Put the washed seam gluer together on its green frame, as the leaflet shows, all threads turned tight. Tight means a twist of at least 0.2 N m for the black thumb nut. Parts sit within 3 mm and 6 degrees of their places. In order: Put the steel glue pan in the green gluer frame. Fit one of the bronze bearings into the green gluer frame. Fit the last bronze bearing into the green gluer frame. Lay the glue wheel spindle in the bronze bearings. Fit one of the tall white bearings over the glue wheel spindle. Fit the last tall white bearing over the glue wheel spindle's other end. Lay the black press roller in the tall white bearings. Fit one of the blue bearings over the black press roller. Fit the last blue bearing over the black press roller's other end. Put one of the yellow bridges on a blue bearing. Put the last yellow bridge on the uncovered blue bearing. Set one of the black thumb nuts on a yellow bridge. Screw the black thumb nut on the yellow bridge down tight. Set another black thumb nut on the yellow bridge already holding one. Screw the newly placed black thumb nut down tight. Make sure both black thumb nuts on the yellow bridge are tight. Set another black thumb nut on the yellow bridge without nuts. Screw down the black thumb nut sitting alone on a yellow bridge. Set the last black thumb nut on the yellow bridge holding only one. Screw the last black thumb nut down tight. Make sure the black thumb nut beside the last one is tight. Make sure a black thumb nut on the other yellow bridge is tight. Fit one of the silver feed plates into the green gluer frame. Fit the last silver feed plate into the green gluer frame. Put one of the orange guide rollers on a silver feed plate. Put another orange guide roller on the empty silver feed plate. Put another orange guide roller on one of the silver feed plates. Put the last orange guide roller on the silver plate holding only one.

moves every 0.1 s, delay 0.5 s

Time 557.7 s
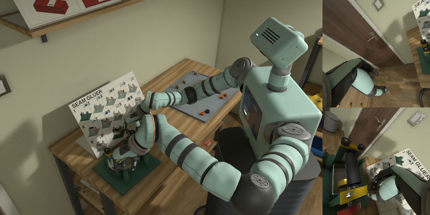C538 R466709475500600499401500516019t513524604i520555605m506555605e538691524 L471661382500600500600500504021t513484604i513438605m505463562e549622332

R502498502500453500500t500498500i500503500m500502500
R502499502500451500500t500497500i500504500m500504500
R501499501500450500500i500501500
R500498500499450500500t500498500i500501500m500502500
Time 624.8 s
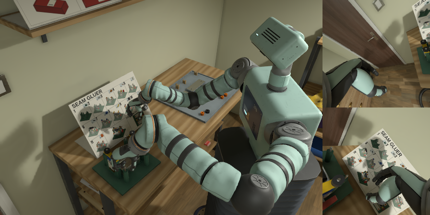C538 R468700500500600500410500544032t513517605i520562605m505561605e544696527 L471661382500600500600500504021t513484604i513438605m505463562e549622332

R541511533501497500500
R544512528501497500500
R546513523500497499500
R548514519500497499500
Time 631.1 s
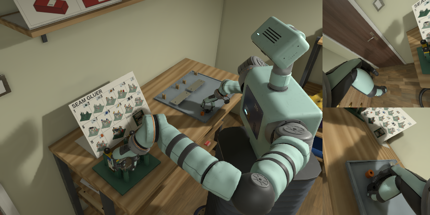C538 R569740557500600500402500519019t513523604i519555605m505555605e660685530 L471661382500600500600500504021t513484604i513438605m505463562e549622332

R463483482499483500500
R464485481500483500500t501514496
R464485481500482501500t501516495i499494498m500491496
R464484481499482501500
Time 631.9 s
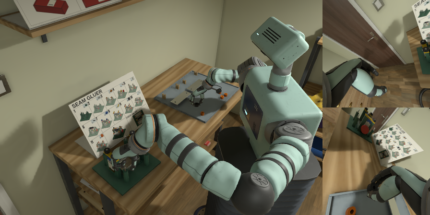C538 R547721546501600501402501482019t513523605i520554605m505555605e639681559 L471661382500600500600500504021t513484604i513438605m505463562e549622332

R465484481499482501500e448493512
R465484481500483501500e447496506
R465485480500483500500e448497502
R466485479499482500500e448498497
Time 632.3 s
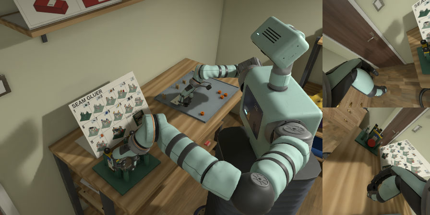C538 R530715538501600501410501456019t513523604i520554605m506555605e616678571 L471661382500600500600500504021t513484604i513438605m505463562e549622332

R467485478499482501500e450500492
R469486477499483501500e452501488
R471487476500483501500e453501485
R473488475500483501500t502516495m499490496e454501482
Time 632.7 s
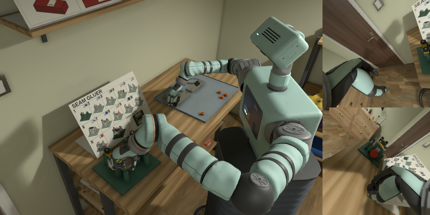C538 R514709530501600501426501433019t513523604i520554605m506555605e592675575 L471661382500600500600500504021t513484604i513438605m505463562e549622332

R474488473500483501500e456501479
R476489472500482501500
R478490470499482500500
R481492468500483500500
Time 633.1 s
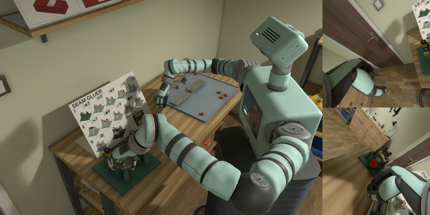C538 R501704521501600500444500417019t513523604i520554605m506555605e576675572 L471661382500600500600500504021t513484604i513438605m505463562e549622332

R484493466500483501500
R488494463500483501500
R491496460500483501500
R493497459500483501500
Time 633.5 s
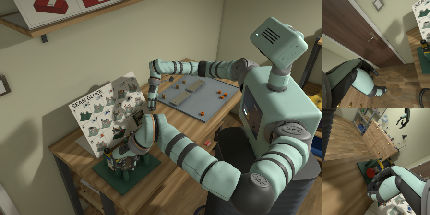C538 R487699508501600500472500404019t513523604i520554605m505555605e552674560 L471661382500600500600500504021t513484604i513438605m505463562e549622332

R495498458500483500500
R496500460499484500500
R496503464499485501500
R497505470500488501500
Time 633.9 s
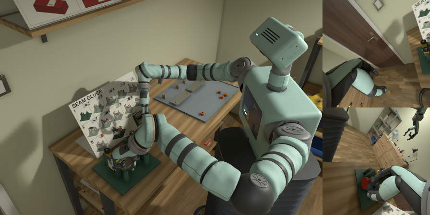C538 R480697492501600501499501400019t513523604i520554605m505555605e537672546 L471661382500600500600500504021t513484604i513438605m505463562e549622332

R499507477500491501500
R500510486500494501500
R500509494500497500500
R501505499
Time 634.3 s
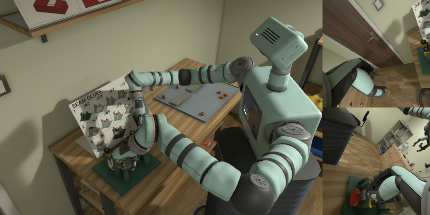C538 R477698474501600500524500403019t513523604i520554605m505555605e528670530 L471661382500600500600500504021t513484604i513438605m505463562e549622332

hold
hold
hold
hold
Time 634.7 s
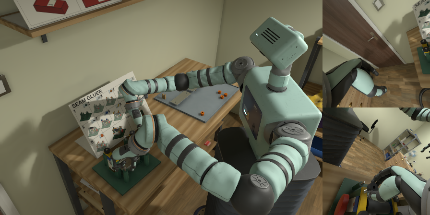C538 R476702465500600500536500407019t513523604i520554605m505555605e525671522 L471661382500600500600500504021t513484604i513438605m505463562e549622332

hold
hold
hold
R501500501
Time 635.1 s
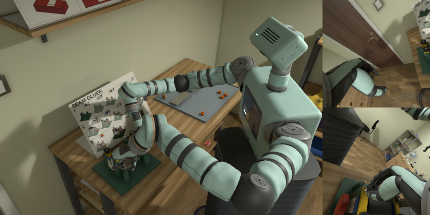C538 R476703465500600500537500407019t513523604i520554605m505555605e525671522 L471661382500600500600500504021t513484604i513438605m505463562e549622332

R501502502500500501500
R501503502
R501503501
R501503500
R501504501
R501504501
R501503500
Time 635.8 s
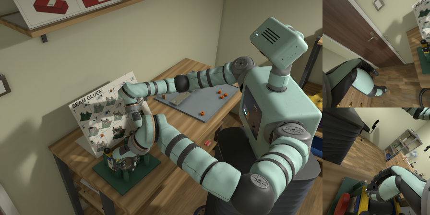C538 R476704465500600500537500407019t513523604i520554605m505555605e526672523 L471661382500600500600500504021t513484604i513438605m505463562e549622332

R501503500
R501503501
R501502501
hold
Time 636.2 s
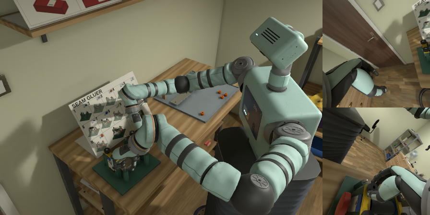C538 R476707465500600500537500407019t513523604i520555605m505555605e526673522 L471661382500600500600500504021t513484604i513438605m505463562e549622332

hold
R501500501500520500500t501522492i498489497m499487494e510513511
R501500501500540500500t501525491i498488496m499485493
R501500501500546500500t501525490
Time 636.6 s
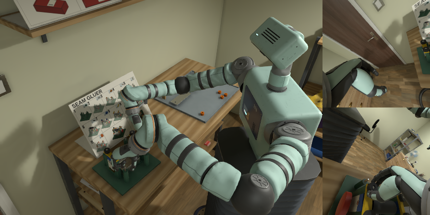C538 R476708465500600500537500407018t514523604i520555605m505554605e526674522 L471661382500600500600500504021t513484604i513438605m505463562e549622332

R501500501500547500500
R501500501499547501500e516513517
R501500501499547501500
R501500501500547500500e508510501
R501500501500547500500
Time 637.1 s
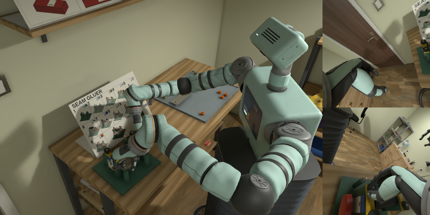C538 R476708465500600501508501400018t514524604i520554605m505554605e530678527 L471661382500600500600500504021t513484604i513438605m505463562e549622332

R501500500499547500500
R501500501499548500500
R500500501500548500500e495513467
R500500500501547500500
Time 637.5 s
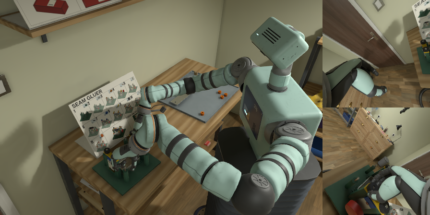C538 R476709465500600501434500425017t513524604i520554605m505554605e538684535 L471661382500600500600500504021t513484604i513438605m505463562e549622332

R501500501500547500500
R501499501500544500500t502520494i498492498m500489496
R501499501501527500500t501507499i499497500m500496499
R501499501500505501500t500499500i500501500m500501500
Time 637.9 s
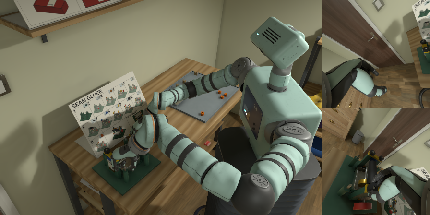C538 R476709465500600500401500488017t513524604i520554605m505554605e537689526 L471661382500600500600500504021t513484604i513438605m505463562e549622332

R501499501500481501500i500501500m500501500
R501499501500463500500t501499500i500502500m500502500
R501499502500455500500t500498500i500502500m500502500
R501498501499453500500t500497500i500504500m500504500
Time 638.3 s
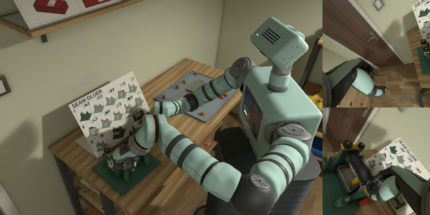C538 R476708465501600500414501551018t512523604i520554605m505554605e538695506 L471661382500600500600500504021t513484604i513438605m505463562e549622332

R501497500499453500500t500497500i500503500m500503500
R501497501499453500500
R501498501499453500500i500501500m500501500
R501498500499453500500i500501500m501501500e499491509
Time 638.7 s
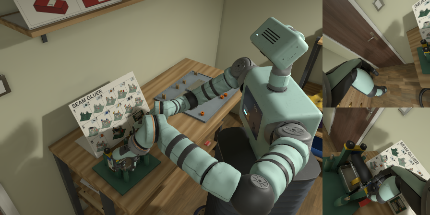C538 R476709465500600501402500518023t513520605i520556605m505556605e536689523 L471661382500600500600500504021t513484604i513438605m505463562e549622332

R500497501499453500500t500501500i500501500
R500498501499453500500i500501500
R501498500499454500500m500501500e486491483
R501498500500454500500t500504500i500498500m500498500
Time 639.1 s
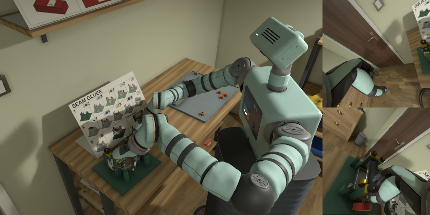C538 R476709465500600501414501449029t512517605i520559605m505559605e537684536 L471661382500600500600500504021t513484604i513438605m505463562e549622332

R501498499500453500500t500506500i500496500m500495500
R501498499500457500500
R501498500499474501500t500504500i500496500m500496500
R502498500500496501500t500505498i499498499m500499499
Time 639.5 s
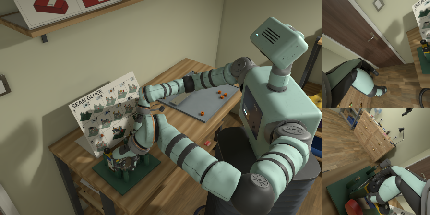C538 R476709465500600500469501405029t513518605i520560605m505560605e534679533 L471661382500600500600500504021t513484604i513438605m505463562e549622332

R502498501501522500500t501516495i499494498m500495497
R502498501500543500500t502524491i499490497m499491496
R502498501500552500500t504525490i499489497m499490496e521518528
R502498500500553500500t505525490i498488497m499489496
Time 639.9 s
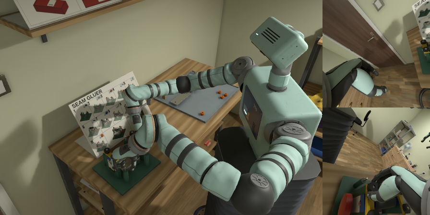C538 R475709465501600500529500404022t513522605i520557605m505556605e527674524 L471661382500600500600500504021t513484604i513438605m505463562e549622332

R502498499499553500500m500489496e514510516
R502498499499553501500
R501498499500553500500t505522492i498489497m500491497e503509495
R501498498500553500500t505519493i498491497m500493497
